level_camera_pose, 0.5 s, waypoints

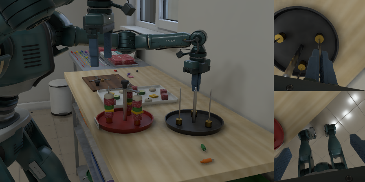R -97 166 840, 0 100 0, -19 0 -98, 110. L 245 367 1215, 0 100 0, 80 0 60, 4. Base. Camera 499, 0 30 95, 100 0 0
R476541460500600500481500402110 L561592554500600500580500560004 B500500500

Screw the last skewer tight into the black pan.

L561592554500600500598500478000
